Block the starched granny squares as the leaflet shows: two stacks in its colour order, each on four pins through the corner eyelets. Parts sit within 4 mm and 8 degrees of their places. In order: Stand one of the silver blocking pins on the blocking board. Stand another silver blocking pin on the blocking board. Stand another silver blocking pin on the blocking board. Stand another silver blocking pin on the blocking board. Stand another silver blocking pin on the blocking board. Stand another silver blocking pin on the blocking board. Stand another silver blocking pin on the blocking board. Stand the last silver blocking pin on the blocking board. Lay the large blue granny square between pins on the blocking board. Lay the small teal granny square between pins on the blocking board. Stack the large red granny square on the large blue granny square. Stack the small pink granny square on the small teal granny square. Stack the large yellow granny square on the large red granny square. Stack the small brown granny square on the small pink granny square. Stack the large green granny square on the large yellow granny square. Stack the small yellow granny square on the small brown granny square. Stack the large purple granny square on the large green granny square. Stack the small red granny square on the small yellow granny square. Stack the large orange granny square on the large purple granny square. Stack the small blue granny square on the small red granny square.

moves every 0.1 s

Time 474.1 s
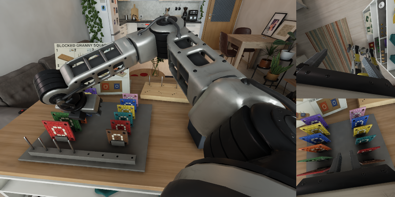C534 R454586348505582557600500492026e512521345 L403558200500600500560500580110e413532135 E447534

R474499453499501500500
R475501455
R478504459
R484506471
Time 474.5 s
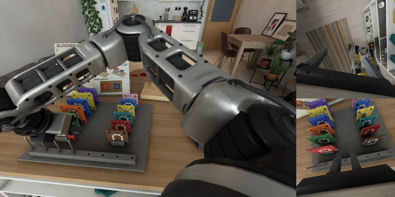C534 R443586328506582557600499491026e494520336 L403559200500600500560500580110e413532135 E447534

R491507484
R496505494
hold
R500500500
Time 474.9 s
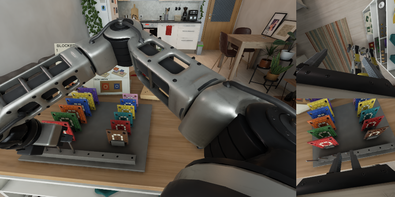C534 R439588321506582557600499491026e490522333 L403559200500600500560500580110e413532135 E447534

hold
hold
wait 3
R500506503
R500514506
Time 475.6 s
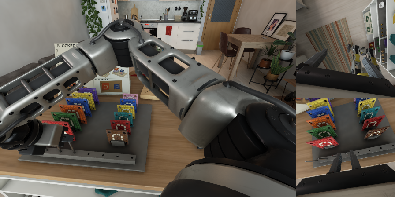C534 R439589322505582557600500491026e490522334 L403559200500600500560500580110e414532135 E447534

R501521508
R501525508501500501500
R501522507
R500516505
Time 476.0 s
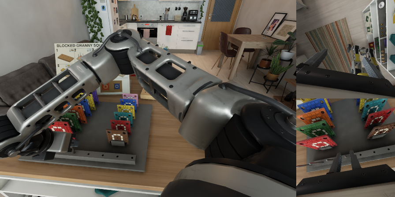C534 R440599325505582557600500491026e490527335 L403559200500600500560500580110e414532135 E447534

R500508503
hold
hold
R500500500500500500474
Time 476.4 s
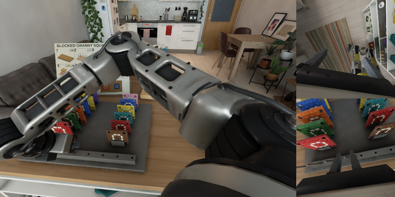C534 R440601326505582557600500491024e490528335 L403559200500600500560500580110e414532135 E447534

hold
hold
hold
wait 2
R500492499
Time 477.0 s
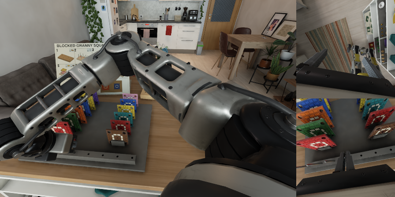C534 R440600326505582557600500491005e490528335 L403559200500600500560500580110e414532135 E447534

R500483499
R500470500
R502461501
R508458506
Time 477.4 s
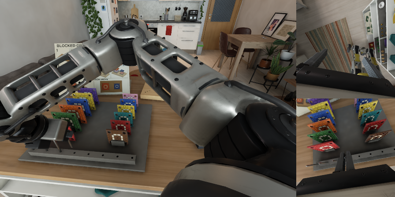C534 R440586326505582557600501491005e493522335 L403559200500600500560500580110e414532135 E447534

R517462514
R529473523500501500500
R538485531
R542494534500501499500
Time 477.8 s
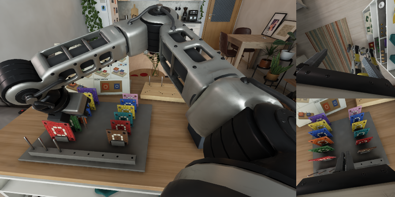C534 R454576337505582557600501490005e509516342 L403559200500600500560500580110e414532135 E447534

R542498535500501499500e552500514
R542499535
R543499534500501500500
R543500534500502499500
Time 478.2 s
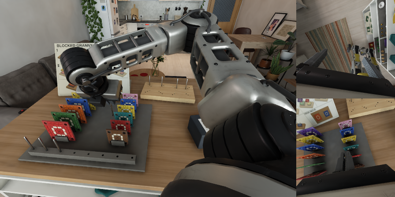C534 R473575352506582557599501489005e533518347 L403558200500600500560500580110e413532135 E447534

R543500534
R542500535
R542500535500501500500
R543500534
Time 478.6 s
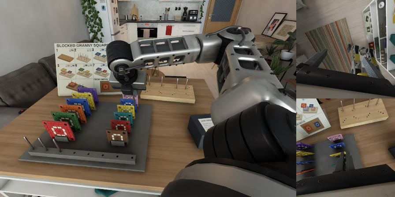C534 R491576368507582556599500488005e557527345 L403558200500600500560500580110e413532135 E447534

R543500534501501500500
R542500535
R542500535501501500500
R543500534500502499500
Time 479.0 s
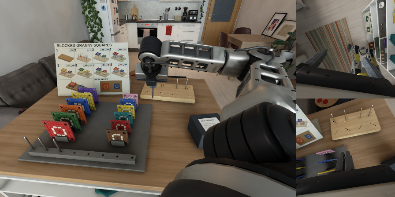C534 R510576383507582557599500486005e575538337 L403558200500600500560500580110e414532135 E447534

R543500534
R542499535e519521483
R542499535501501500500e514519486
R542500534
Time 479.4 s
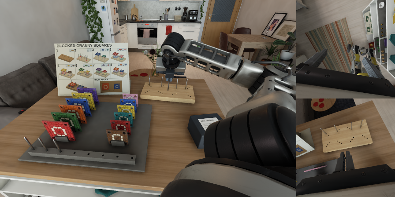C534 R529576398509582556599500485005e583547330 L403559200500600500560500580110e413532135 E447534

R543501534
R542501534500501500500
R541503533
R538509532e501504498
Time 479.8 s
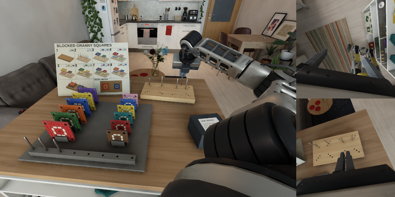C534 R548577413509582556599500484005e586549327 L403559200500600500560500580110e414532135 E447534

R535517529e500505499
R524527520501501500500
R513535511
R505530505
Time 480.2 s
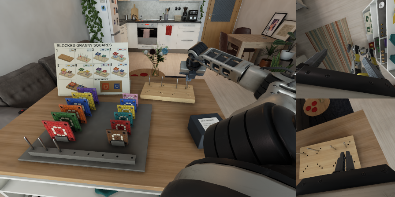C534 R557588421510582556599500483005e586550327 L403558200500600500560500580110e413532135 E447534

R501521501
R499510499
hold
R499500500
hold
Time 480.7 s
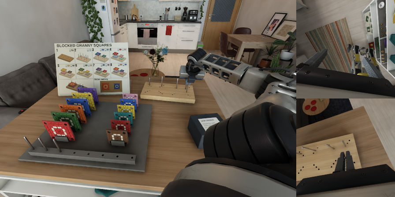C534 R557593421510582557599500483005e587550326 L403558200500600500560500580110e413532135 E447534

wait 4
R500501500
R500502500
R500504500
R500505500
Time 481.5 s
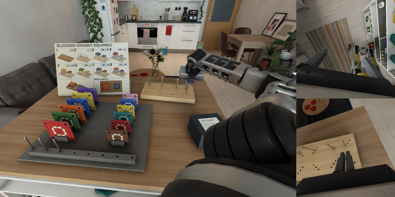C534 R557594421510582557599500483005e587549327 L403558200500600500560500580110e413532135 E447534

R500506500
R500505500e499505500
R500505500e499505500
R501505500e500501500
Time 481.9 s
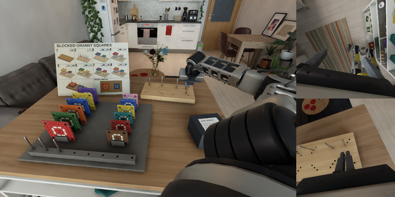C534 R557596421510582556599500483005e586551326 L403558200500600500560500580110e413532135 E447534

R501506500
R500505500
R500505500
R500505500
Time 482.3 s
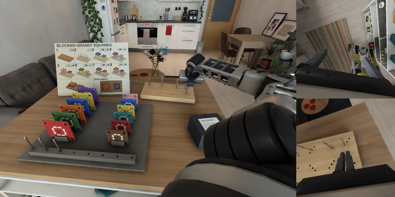C534 R557599421510582556599500483005e586550327 L403558200500600500560500580110e413532135 E447534

R500504500
R500502500
hold
hold
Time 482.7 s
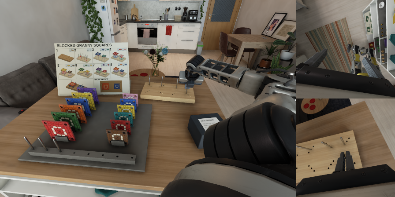C534 R557600421510582557599500483005e586550327 L403558200500600500560500580110e413532135 E447534

R500500500500500500521
hold
hold
hold
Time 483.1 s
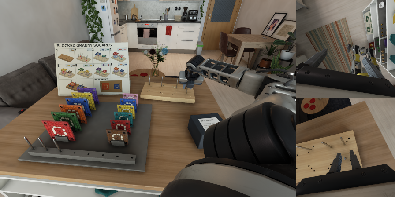C534 R557600421510582557599500483026e586550327 L403558200500600500560500580110e413532135 E447534

hold
hold
R500493498
R499484495
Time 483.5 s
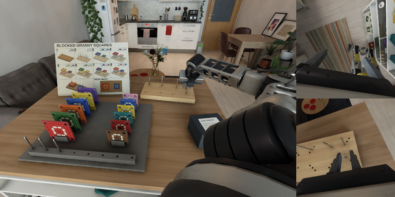C534 R557599421509582557599500483026e587550326 L403558200500600500560500580110e413532135 E447534

R496474490
R491469484e504503495
R478474477e502503497
R465483471e500503499
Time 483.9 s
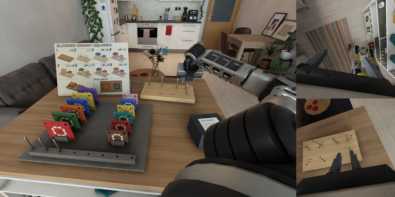C534 R550586412509582557599500483026e588552324 L403558200500600500560500580110e413532135 E447534

R458492468500499499500e498497503
R455497467e495494507
R454499467500499500500e491492511
R454499467e488489514
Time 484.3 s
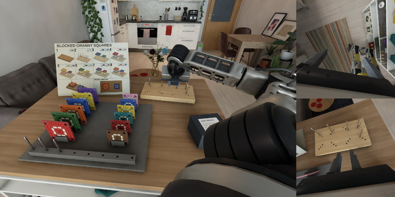C534 R531585398509581557599500484026e586550327 L403559200500600500560500580110e413532135 E447534

R454500467499499500500e485485517
R454499467
R454499468499499500500
R455500468
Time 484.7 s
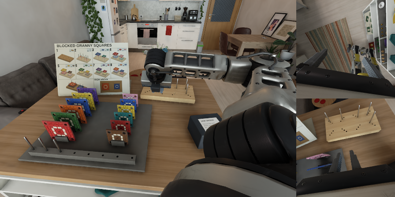C534 R511584383509582557599499486026e578541335 L403559200500600500560500580110e413532135 E447534

R455499467500498501500
R455499467
R455499467499499500500
R455499468499499500500
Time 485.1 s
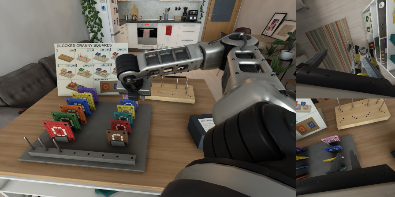C534 R491584369508582557599499487026e560531344 L403559200500600500560500580110e414532135 E447534

R455499468
R455499468
R454498467500499500500
R455498467500498500500e443482497
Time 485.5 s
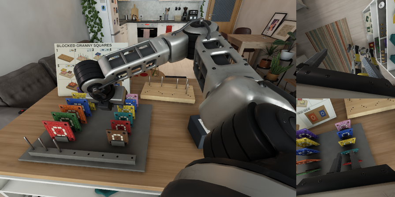C534 R473583356507582557599499488026e536523348 L403559200500600500560500580110e413532135 E447534

R455499468e443484492
R455498468e446489489
R455499467499499500500
R455499468
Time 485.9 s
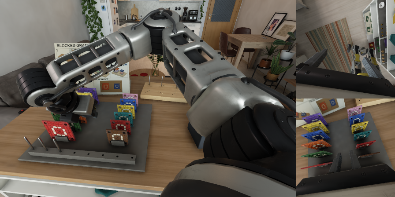C534 R451582340507582557599499490026e511518343 L403558200500600500560500580110e413532135 E447534

R455499468500498501500
R456500468
R458504470
R463509473
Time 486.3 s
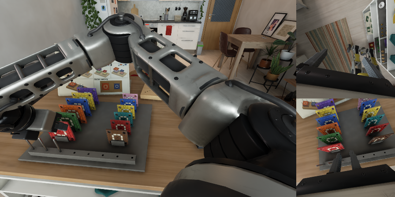C534 R432584326506582557600500491026e490519333 L403558200500600500560500580110e413532135 E447534

R475512482
R488513492
R496509498
hold
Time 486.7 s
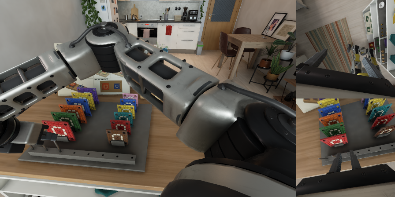C534 R427588323505582557600500491026e483523328 L403558200500600500560500580110e413532135 E447534

hold
hold
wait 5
R500506502
R500514505
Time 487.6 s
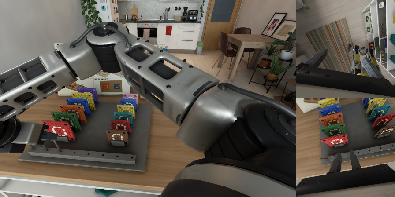C534 R427589323505582557600500491026e483523328 L403558200500600500560500580110e413532135 E447534

R501521508
R501525509
R501522507
R500516505
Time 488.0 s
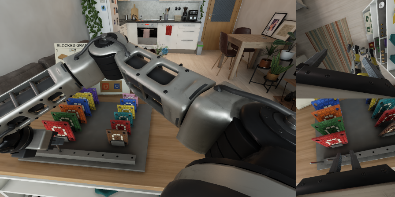C534 R427598326505582557600500491026e483528329 L403558200500600500560500580110e413532135 E447534

R500508502
hold
R500500500
R500500500500500500474
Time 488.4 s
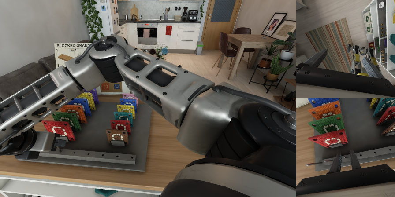C534 R427600327505582557600500491025e483530329 L403558200500600500560500580110e413532135 E447534

hold
hold
hold
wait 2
R500492500
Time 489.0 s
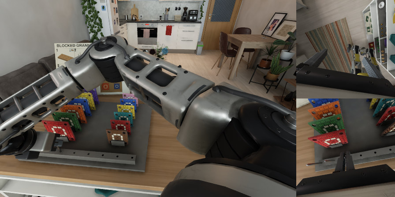C534 R427600327505582557600500491005e483530329 L403558200500600500560500580110e413532135 E447534

R500483500
R500470500
R502461501
R508458506
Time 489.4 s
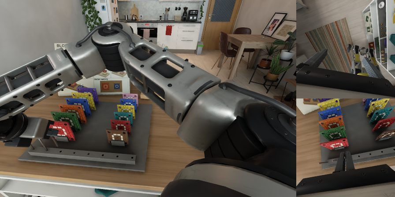C534 R428586327505582557600500491005e485523330 L403558200500600500560500580110e414532135 E447534

R517463514
R528474524
R537485531500501499500
R542493534
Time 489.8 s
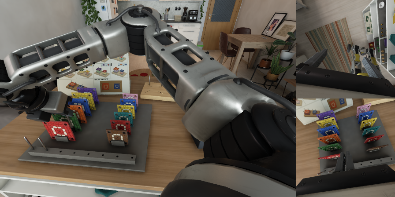C534 R439576337505582557600500491005e499516338 L403558200500600500560500580110e414532135 E447534

R542497535500501500500e548496520
R542499535500502500500
R542500535
R542501535
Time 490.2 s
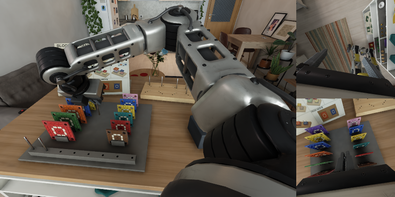C534 R460576354506582557599500489005e521517345 L403559200500600500560500580110e414532135 E447534

R542500535500501500500
R542500535
R542500535500501499500
R543500535
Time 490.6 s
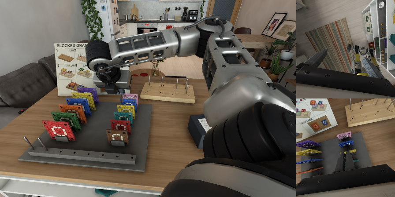C534 R476576367507582557599500488005e543522347 L403559200500600500560500580110e413532135 E447534

R543500534500501500500
R542500534501501500500
R542500535501501500500
R542499535
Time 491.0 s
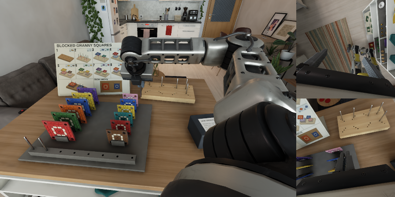C534 R497576385507582557599500487005e563531343 L403559200500600500560500580110e414532135 E447534

R542499535500502500500
R542500535
R542500535
R542500535
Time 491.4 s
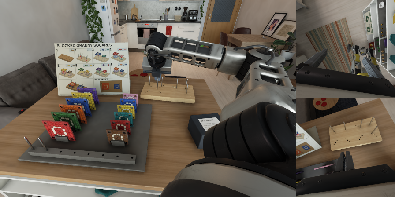C534 R516576400508582556599500486005e574538338 L403559200500600500560500580110e414532135 E447534

R542500535501501500500
R542501534e510511492
R541503533500501500500e506510493
R539509532
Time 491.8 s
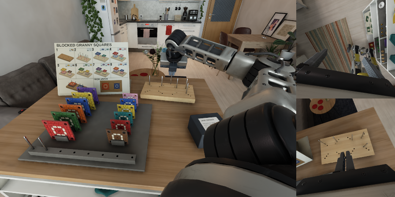C534 R534577415509582556599500484005e579543334 L403558200500600500560500580110e413532135 E447534

R534516529501501500500
R524529520
R513535512
R505531505
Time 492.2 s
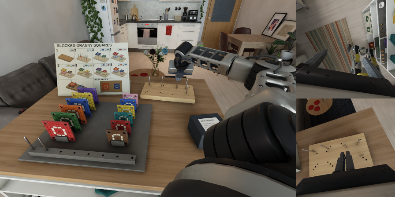C534 R544589423510582556599500483005e580543333 L403559200500600500560500580110e414532135 E447534

R501521501
R500510499
hold
hold
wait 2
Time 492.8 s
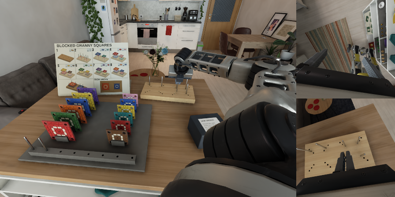C534 R544593423509582557599500483005e580543333 L403559200500600500560500580110e414532135 E447534

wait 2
R499501500
R499502501
R500504501
R500505500
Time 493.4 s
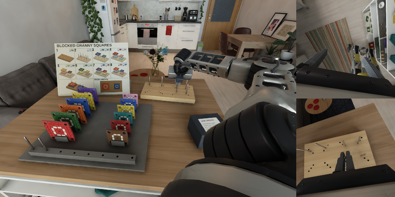C534 R544595423509582557599500483005e580543333 L403559200500600500560500580110e414532135 E447534

R500505500
R500505500
R500506499
R500506499
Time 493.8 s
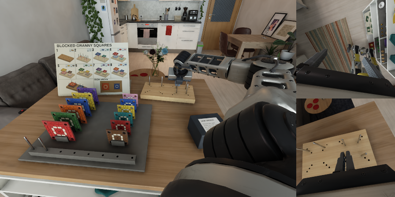C534 R544597423510582557599500483005e580543334 L403559200500600500560500580110e413532135 E447534

R500506500
R500505501
R500505500
R500505500
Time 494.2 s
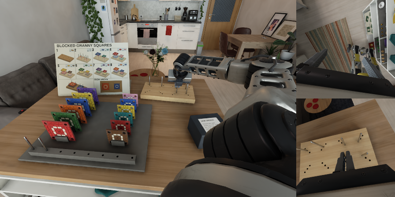C534 R544599423509582557599500483005e580543334 L403559200500600500560500580110e414532135 E447534

R500504500
hold
hold
hold
R500500500500500500521
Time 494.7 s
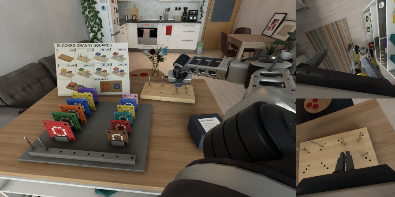C534 R544600423509582557599500483005e580543334 L403559200500600500560500580110e413532135 E447534

hold
hold
hold
hold
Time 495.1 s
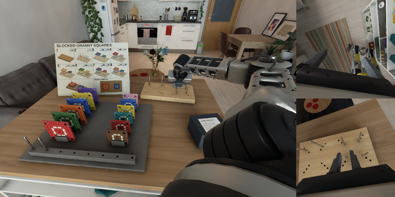C534 R544600423509582557599500483026e580543334 L403559200500600500560500580110e413532135 E447534

hold
R499493498
R499484495
R496474490
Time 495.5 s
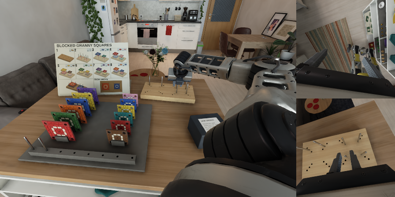C534 R543597422509582557599500484026e581543333 L403559200500600500560500580110e414532135 E447534

R491469485
R478474477
R465483470
R458492467500499499500
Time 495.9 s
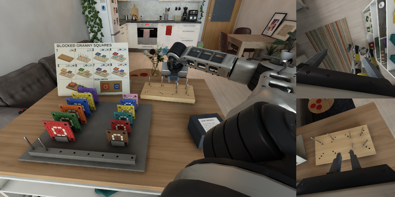C534 R532585411509582557599500484026e582544332 L403559200500600500560500580110e413532135 E447534

R455497467
R455499467499499500500
R455499467
R455500467
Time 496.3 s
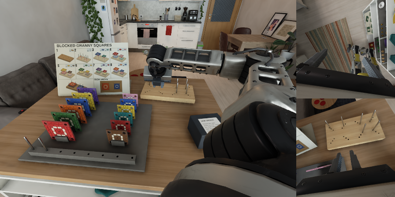C534 R515585398509582557599500485026e576539337 L403559200500600500560500580110e413532135 E447534

R455499467500499500500
R455499467e470483515
R455499467499499500500
R455498468
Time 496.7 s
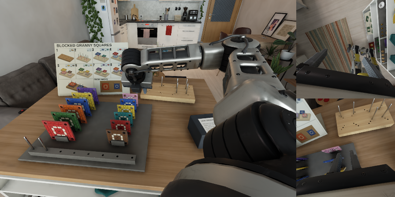C534 R492584381508582557599500486026e562532344 L403558200500600500560500580110e413532135 E447534

R455499467499499500500
R456499467500499500500
R456499467
R455499467500499500500e451486503
